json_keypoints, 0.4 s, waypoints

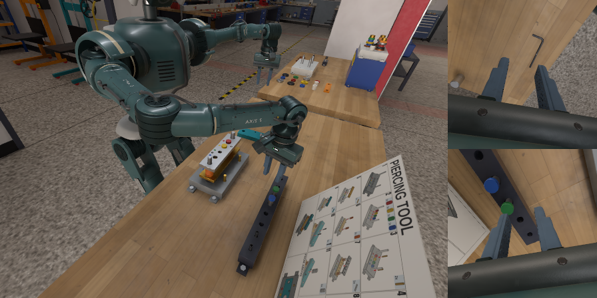R 557 -122 109, 0 0 -100, -97 25 0, 32. L 338 347 201, 0 0 -100, -96 -26 0, 35. Base. Camera 626 -613 549, -35 72 -61, 88 47 6
{"right": {"points": [557.0, -122.5, 228.8, 581.8, -129.0, 108.7, 531.5, -115.8, 108.9]}, "left": {"points": [338.5, 346.2, 320.5, 311.3, 339.2, 200.6, 364.6, 353.8, 200.4]}, "base": [0.0, 0.0, 0.000]}

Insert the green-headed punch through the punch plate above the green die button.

{"right": {"points": [577.8, -132.9, 212.7, 602.3, -137.5, 92.5, 552.0, -124.3, 93.0]}, "left": {"points": [337.0, 345.9, 320.3, 310.8, 339.6, 200.2, 364.1, 354.2, 200.5]}, "base": [-0.2, 0.1, 0.000]}
